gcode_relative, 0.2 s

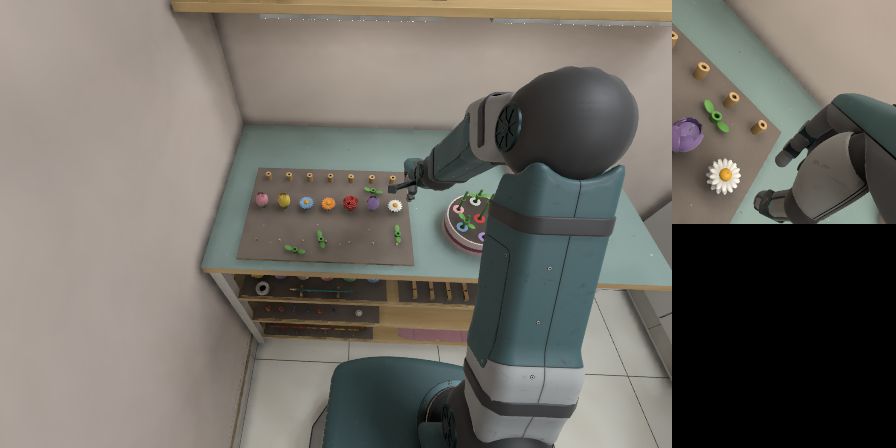R 605 70 121, 5 -2 -100, 99 14 5, 17, tips 15 24 124, 15 69 125, 7 44 74. Camera 11 183 790, 56 8 -82, 14 -99 0

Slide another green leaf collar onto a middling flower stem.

G91 G1 X20.6 Y27.2 Z-15.3 A-3.3 B-0.1 C6.4 S17.0
